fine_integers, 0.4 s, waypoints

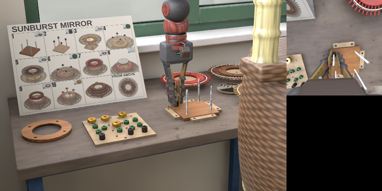R 488 182 40, 0 0 -100, 4 -100 0, 13. Camera -647 569 474, 92 -23 -33, -25 -97 -3
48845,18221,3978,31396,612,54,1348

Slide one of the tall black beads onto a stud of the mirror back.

48870,18216,3914,31396,618,50,2765
